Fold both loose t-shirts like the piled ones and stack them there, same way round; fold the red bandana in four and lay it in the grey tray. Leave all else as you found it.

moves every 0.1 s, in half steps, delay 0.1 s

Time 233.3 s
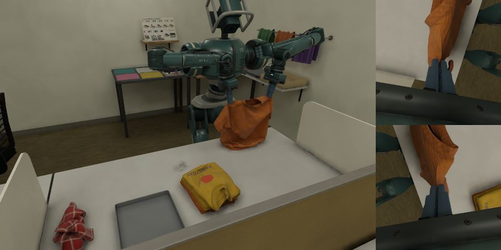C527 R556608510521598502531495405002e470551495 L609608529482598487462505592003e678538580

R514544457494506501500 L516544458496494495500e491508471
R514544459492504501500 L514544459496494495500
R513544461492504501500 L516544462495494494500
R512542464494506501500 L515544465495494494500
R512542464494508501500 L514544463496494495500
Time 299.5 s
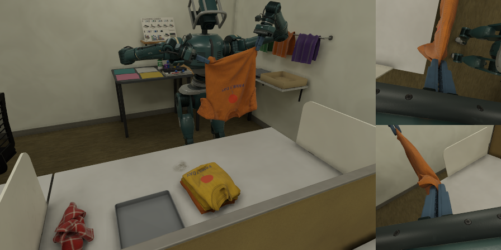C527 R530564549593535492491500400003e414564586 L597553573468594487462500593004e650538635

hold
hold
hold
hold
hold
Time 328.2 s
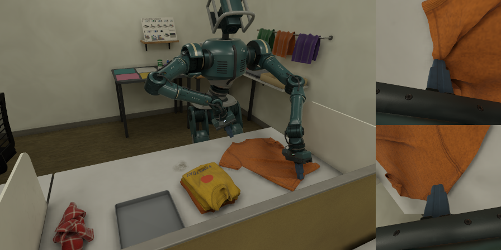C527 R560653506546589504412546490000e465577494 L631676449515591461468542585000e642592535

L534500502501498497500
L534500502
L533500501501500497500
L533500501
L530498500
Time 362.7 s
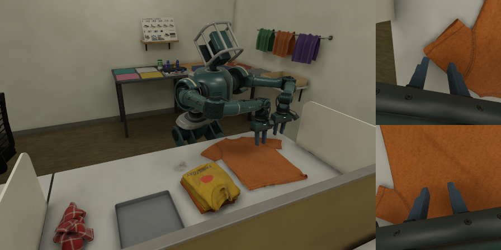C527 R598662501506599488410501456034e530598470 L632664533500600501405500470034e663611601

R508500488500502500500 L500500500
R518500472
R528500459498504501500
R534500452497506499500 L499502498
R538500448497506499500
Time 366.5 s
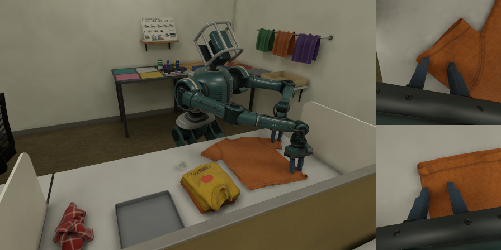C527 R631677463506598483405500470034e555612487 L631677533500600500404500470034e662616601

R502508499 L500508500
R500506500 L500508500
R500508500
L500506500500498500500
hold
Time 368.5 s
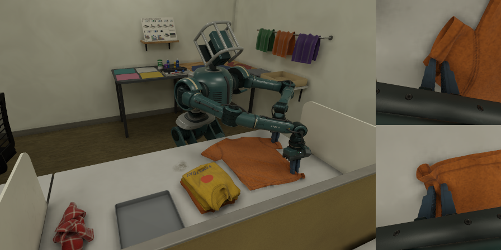C527 R629678462506598483405501470011e553613485 L629678532501600499405500470011e662617599

R494508496498500501497 L496508500500500500497
R492508497 L495506498
R492508497 L493506499
hold
R494508496 L496508500
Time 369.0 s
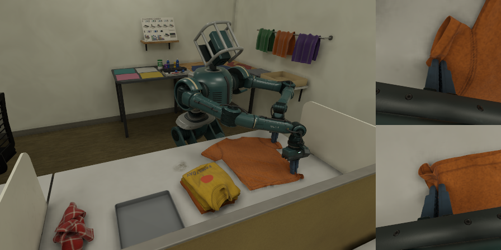C527 R628678461506598483405501470003e551613483 L628678532501600499405501470002e662617598

hold
hold
R497508499 L498506501
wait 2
R497504499 L497494499
R497500497 L496480500
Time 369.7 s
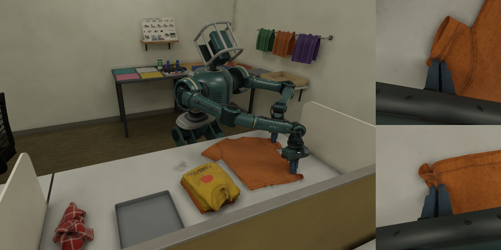C527 R627678461506598482405500470003e551613483 L628677532501600499405501470002e662617598

R495496498 L495468498
R496490500502500499500 L492462497
R497488499 L489460496
R497486497501500497500 L485460496
R495486498500500496500 L482460493502500499500
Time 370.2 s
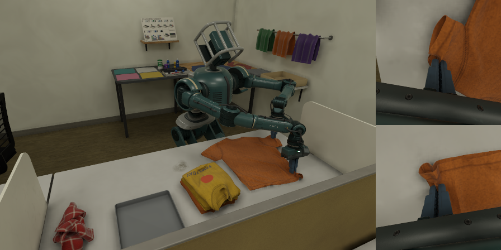C527 R626676461506598483405501470003e549612482 L626670531500600499405500470002e662614597

R492486497502500495500 L476460491
R492486497502500495500 L472462491
R490486498502500495500 L469464490501500497500
R490488498502500495500 L465466489
R489490496503500492500 L459470487
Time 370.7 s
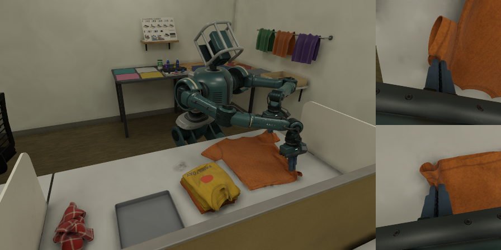C527 R624672460511598485405506470003e544610478 L618658529502600501405502470002e660609591

R488490499503500492500 L455474487
R486492498503500492500 L452478486501500497500
R485494496503500492500 L451484484
R487496495502500490500 L449490483
R488496497504500489500 L449496483499500498500
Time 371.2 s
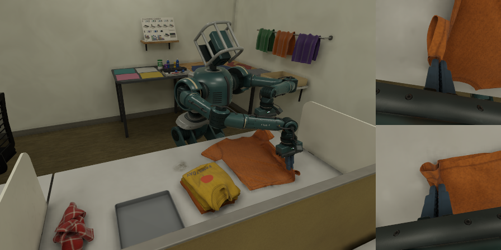C527 R621670459519597487406514470003e537609473 L606652525503600501405503470002e656606580

R486498498505500491500 L449500483
R485502496503500492500 L450508485501500497500
R488504497503500492500 L452514486
R488504497503500492500 L454520485
R488504497503500492500 L457524486499500498500
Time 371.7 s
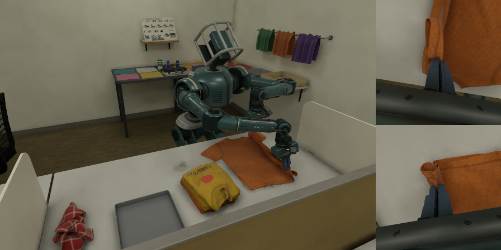C527 R617670458526596490407522471003e529611469 L592654521505600502405505470002e648605568

R489508496501500493500 L462528488
R492510497501500493500 L465530489
R493510499502500495500 L470534491502500499500
R493510499502500495500 L475536494
R495512498 L480536494
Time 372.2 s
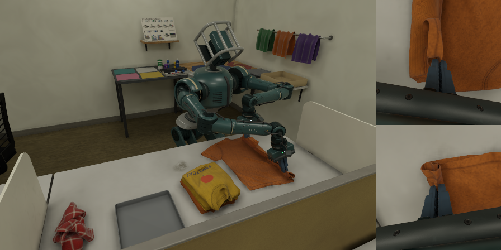C527 R615672457532594491409528471003e523613467 L583662518506600502405507470002e641609560

R495512498501500497500 L483536497
R496512500 L488538497
R497512499501500497500 L490536498
R500512500 L493534499499500498500
R499510498e502494499 L496530500
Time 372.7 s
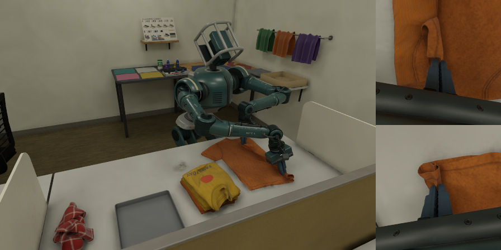C527 R614675457535593492409531471003e520615467 L579672517506600502405507470002e638614557

Re502492499 L500518500
R500500500 L500506500e503496501
hold
L500500500
hold
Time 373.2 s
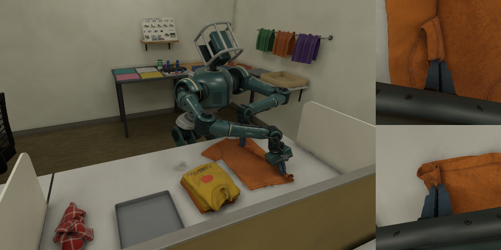C527 R614675457535593492409531471003e520614467 L579675517507600502405507470002e637615557

hold
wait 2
R497502499499500503510 L496500500499500503510
R494500496497500503515 L492500497498500505516
R490500493497500503500 L488500497499500507500
R490498491496500506506 L485498496498500510506
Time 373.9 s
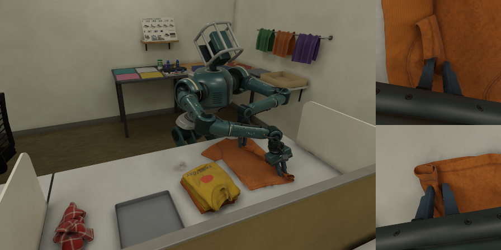C527 R613676456533594491409529471018e520614467 L578675516505600501405505470018e638616557

R487498490496500506500 L482498493497500512500
R484498489494500507500 L482498493497500512500
R481500487495500509500 L477498493495500513500
R481498487493500510500 L475498494496500515500
R481498487493500510500 L475498494497500517500
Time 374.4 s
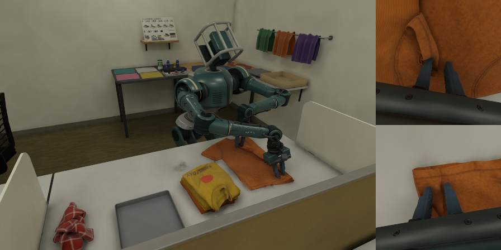C527 R609675453527595487407522470022e520612466 L572674515493600498405493470022e638618558

R479498487493500510500 L472498491495500518500
R477498484492500512500 L470500491493500518500
R477496484492500512500 L470496491495500518500
R483484490 L482484495497500512500
R484472498 L494470496
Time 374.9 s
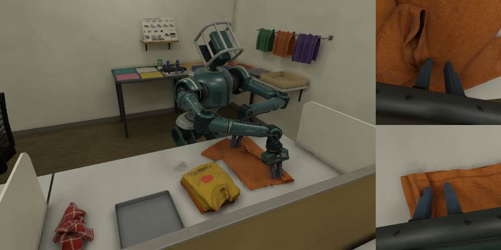C527 R603674450518597481406511469022e519610466 L565673513478597494407477470022e639622559

R484456503 L500456500
R482446504 L500446500
R482442504 L500442500
R481446502 L500446500
R487466501 L500466500
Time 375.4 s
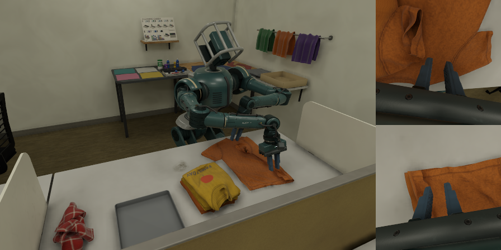C527 R599663450518596480406511469022e514605465 L565662512477597493408476471022e639617559

hold
hold
hold
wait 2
R503500503e507492501
R511500506 B500498497
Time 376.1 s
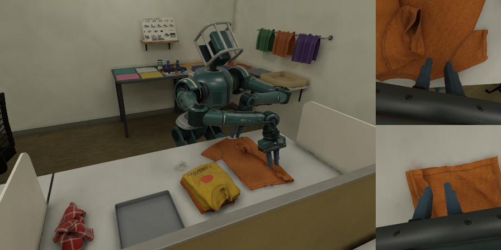C527 R597659450517597481406511469022e513604465 L565658512477597493408476471022e639615558

R520498511500498500500 B500495494
R527500516500496500500 B500493490
R537500523500494500500 B500491487
R547500527500494500500 B500489485
R553500531500494500500 B500487483
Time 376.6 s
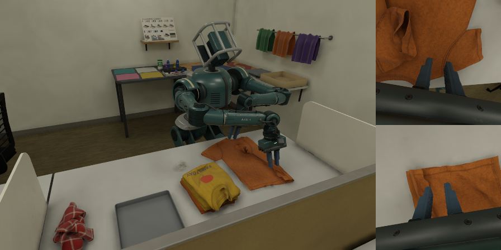C527 R598659451517597481406511469022e513603465 L560658509477597494407476474022e636615554

R557500536499492498500 B500486481
R561500539499492498500e556494519 B499485479
R564500540500492500500 B499485478
R564498541500492500500 B500484478
R564500541500490500500 B500484478
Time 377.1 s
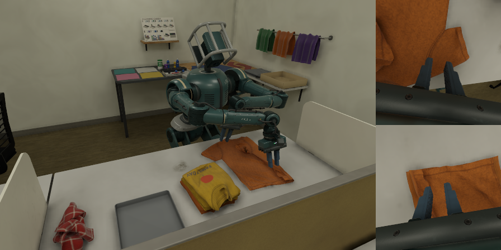C527 R598659451517597481405511469022e513602466 L548658503476597496405476481022e627615542

R564500540500490500500 B500485479
R560500537499492498500 B500486480
R555500535499494498500 B500487481
R548500529500494500500 B500488483
R540498526500494500500 B500490486
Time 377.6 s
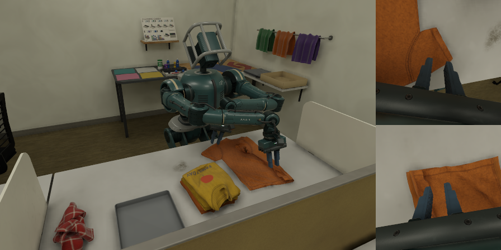C527 R598659450517597481405511469022e513604469 L536658497476597498404476488022e618615530

R533500520 B500492490
R523500512500498500500e519496513 B499495493
R512500508e512494508 B500497496
R503498503498498501500
R502500499
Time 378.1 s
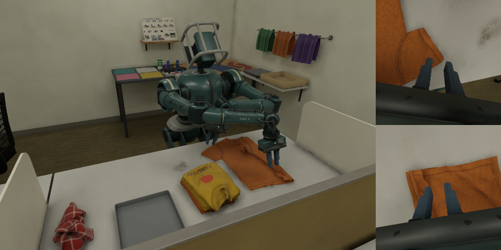C527 R597659450517597481405511470022e514604472 L530658496476597498403476491022e612615525

hold
hold
hold
R488504497501500502500 L499504503501498497500
R476508495502500504503 L499508507501494493503
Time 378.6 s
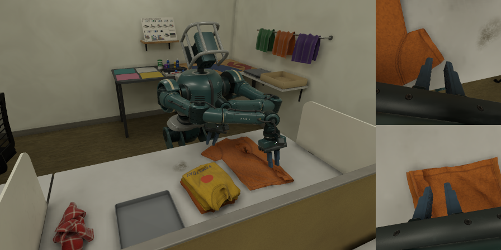C527 R598659450517597480406510469022e514604472 L531658495476597498403476491022e613615525

R464514492502500505500 L496514511500492491500
R456518489503500507503 L497516512501490488500
R450518487505500506500 L497518512503490488500
R449518488505500506500 L498518514502490486505
R449518490503500507500 L498518514501488487500
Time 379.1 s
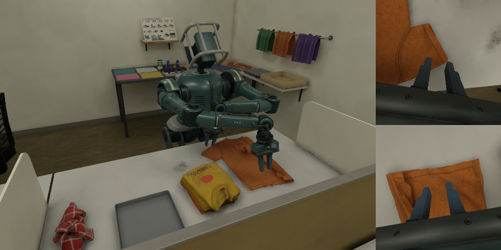C527 R587662447512598483405506469028e507605468 L530662498486599499403486482029e609614523

R449520490503498507504 L496518515501488488500
R451518489503498507500e466500487 L495516513503490488500
R453516488503500507500 L497516512503490488503
R460512489502500505500 L497514512501490488500
R469512494504500505500 L498510510501492493500
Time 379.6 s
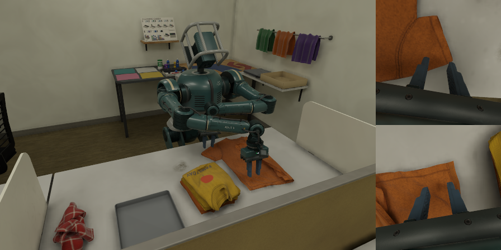C527 R574667445506599486405501468032e497606464 L529666502497600499404497472033e604613520

R483506497 L500506504
L501502502
hold
hold
R501504497 L500504500
R499510494 L497510499499500498497
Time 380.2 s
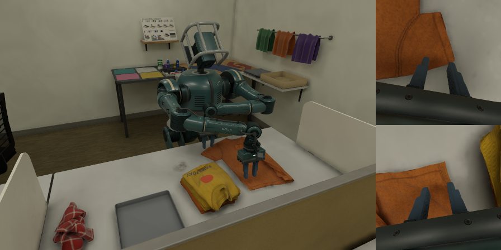C527 R571668444504599487405500468032e494607463 L528667503499600500405499470033e602613519

R500516491498498501500 L496516500499500498497
R500518491498498501497 L494520501
R500520491500498500500 L496522502
R500520489 L496520502
R500520489500498500500 L495520502
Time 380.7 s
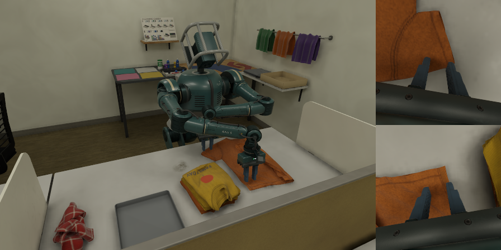C527 R571672442504599487405500467029e495609463 L528672503500600500405500470030e601615519

R500518489500496500497 L495520502502500499497
R500516491 L496518500
R501512493 L497512499
R501506497 L500506500
hold
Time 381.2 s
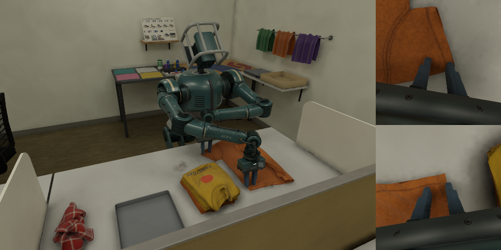C527 R571677439504599487406500465026e496612463 L526676503501600500405501470027e599617519

hold
hold
R500502500 L500502500
R500504500 L500504500
R499506498 L500506500
R501506497 L500506500
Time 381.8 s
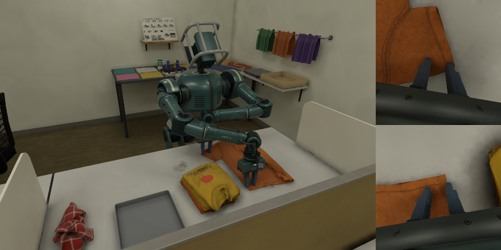C527 R571677439505599487406500466026e496612463 L527677503501600500405501470027e599618519

R502508499 L500506500
R500508500 L500506500
R500510500 L500508500
R500508500
L500506500
hold
R500508500500500500496 L503506501500502500496
R501508502
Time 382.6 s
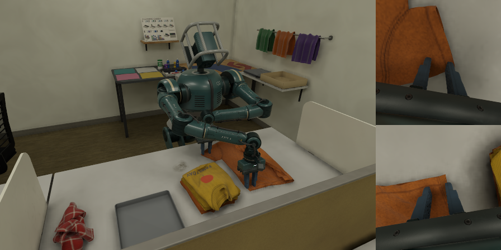C527 R571678439505599487406500465026e496613463 L526678503500600500405500470027e599618519

R503508501500500500496 L504504500502500499492
R503508501 L505504502
R503508501501500502497 L505506502500500500497
R503508501 L505506502500500500500
R503508501498500501496 L505506502502500499497
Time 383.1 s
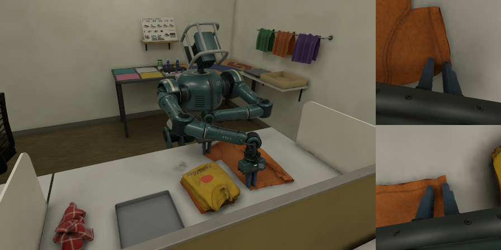C527 R571678439505599487406501465016e496613464 L527678504500600500404500471016e600618519

R503508501 L507506501
R503508501501500502497 L507506501502498499496
R504508500
R503508501500500500497 L505506502500500500497
R503508501 L505506502
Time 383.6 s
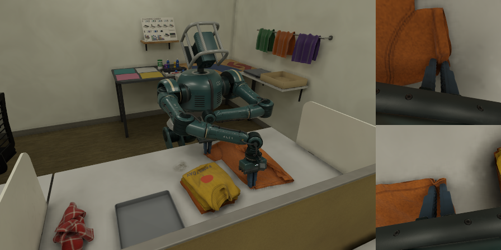C527 R572678440505599487406500465008e498613464 L528678504500600500405500470010e601618520

R503508501500500500504 L505506502502500499497
L507506501
R503508501501500502495 L507506501
R505508502 L507506501
hold
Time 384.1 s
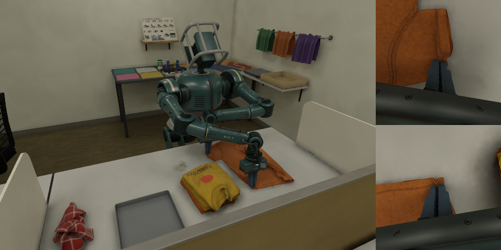C527 R573678440505599486406500465003e498613464 L529678504500600500405500470002e602618520

hold
hold
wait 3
R500506500 L504492500
R500502500 L505480502
R500498500 L505470502498500501500
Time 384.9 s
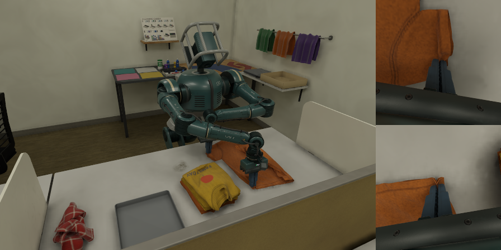C527 R574678440504599486406499465002e499613464 L530676504500600500405500470002e603618520

R502494499 L507466501
R503490501499500503500 L510462502499500503500
R503490501 L515462504
R504490500498500505500 L518462507500500504500
R504488500498500505500 L523464507498500505500
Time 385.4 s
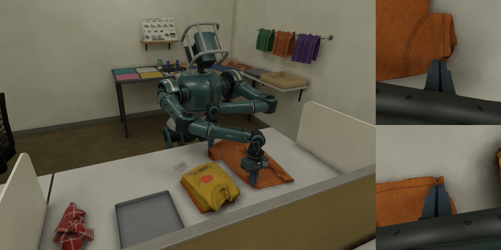C527 R574676440503599486406498465002e500612465 L532668505499600499405499470002e606613521

R506488504498500505500 L527464508499500507500
R505490502498500505500 L530466509499500507500
R507490501497500508500 L535468511499500507500
R508490503497500508500 L539470513497500508500
R508492503498500510500 L543474514498500510500
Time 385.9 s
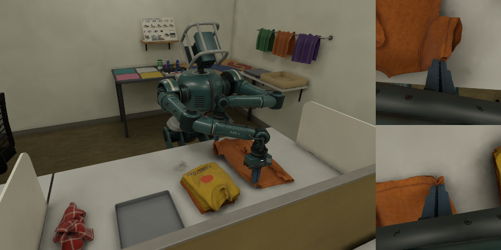C527 R576673441497599484407492465002e504610466 L541657508492600497405491470002e616610527

R508494503498500510500 L546478515498500510500
R510494502496500511500 L548484514498500510500
R509494500496500511500 L549488516497500512500
R512496501496500511500 L549494516497500512500
R510498502496500511500 L549498516496500511500
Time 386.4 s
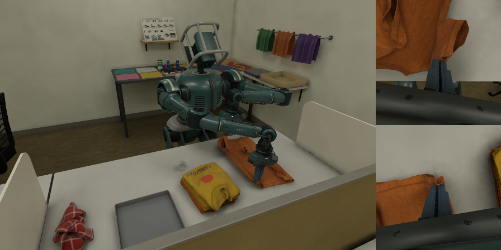C527 R578671441488598482408482466002e512609470 L553652512482598494406481470002e631610540

R510500502496500511500 L548506514498500510500
R510500502495500509500 L546510515498500510500
R510502502497500508500 L543516514498500510500
R508504503497500508500 L541520513498500510500
R508506503497500508500 L538524512498500510500
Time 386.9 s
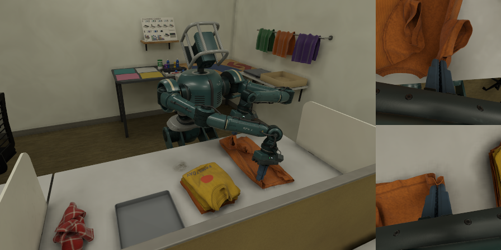C527 R581671442480596479410473466002e520610476 L566655516473596491409471471002e643615557

R507506501497500508500 L534526511497500508500
R505506502499500507500 L528530509498500505500
R503506503498500505500 L525532506498500505500
R504508500 L519534504498500505500
R504508500499500503500 L516534506500500504500
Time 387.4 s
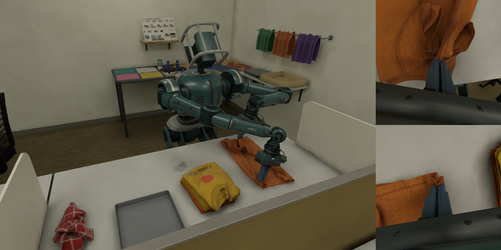C527 R582673443474594477411467467002e527612482 L574663518467594489411465472002e648620572

R503508501499500503500 L512534503
R502508499499500503500 L510532502499500503500
R502510499 L505532502
R500508500 L503528501
L500518500
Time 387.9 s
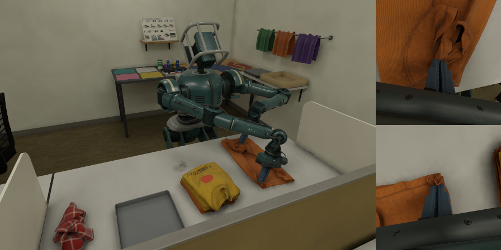C527 R583676443472593477412466467002e530614485 L576671519464593489411463472002e648623579

R500502500
hold
hold
hold
R507498501501500493500 L508498503
R512496503505500487500 L518496505
